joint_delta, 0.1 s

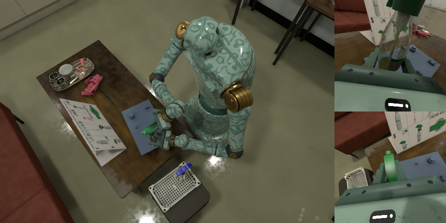R joints 69 -7 -75 100 50 -142 -49, 551 83 758, 77 -7 -64, -8 -100 1, 26. L joints 28 33 -49 99 -63 -9 -83, 559 76 603, 76 -62 -20, -63 -78 1, 56. Torso joints 122. Base. Camera 632 549 1866, -17 -42 -89, -89 45 -4

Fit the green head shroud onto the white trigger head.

R501508482489491530499474 L501502500509500494498491
